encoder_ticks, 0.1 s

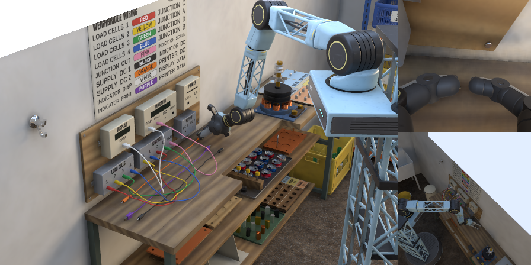R joints 64 86 7 89 -19 -48 73, 543 -649 826, 62 -54 -57, -57 -81 15, 10, tips 0 -18 158, 30 124 158, 0 15 160, -30 125 157. Torso joints 800. Base. Camera 537 1766 2041, 1 -89 -45, -100 -1 1
2777,3021,2129,3065,1836,1502,2881,10,0,-18,158,30,124,158,0,15,160,-30,125,157,800,0,0,2048

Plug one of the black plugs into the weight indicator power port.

2761,3031,2131,3033,1860,1523,2874,4,0,-18,157,30,125,157,0,14,160,-30,124,157,800,0,0,2048
